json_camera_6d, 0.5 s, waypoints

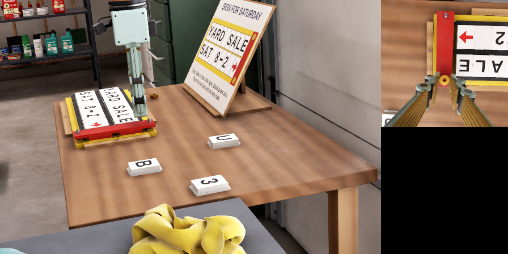R -127 -53 1454, 9 95 31, -14 -30 94, 24. Camera 456, -9 -95 -30
{"arm": {"position": [-0.127, -0.053, 1.454], "rotation": [-0.986, 0.127, -0.108, -0.142, -0.299, 0.944], "gripper": 0.024}}

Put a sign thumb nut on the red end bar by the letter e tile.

{"arm": {"position": [-0.114, -0.053, 1.458], "rotation": [-0.985, 0.126, -0.117, -0.150, -0.294, 0.944], "gripper": 0.000}}
